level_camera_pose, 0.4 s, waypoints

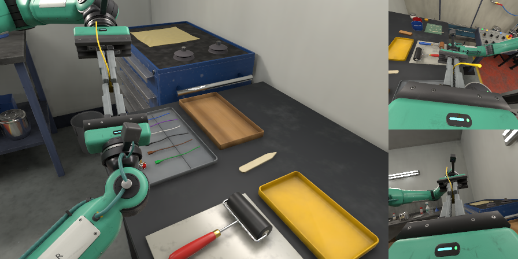R -162 235 470, -27 -48 83, 94 5 33, 9. L -167 214 487, 27 48 -84, -94 -5 -33, 3. Camera 483, 1 57 82, 100 -2 0
R460559368473452583594505533009 L458554372527548416406495467003

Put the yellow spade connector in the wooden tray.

R460559368473452583594505533024 L458554372527547416406495467000
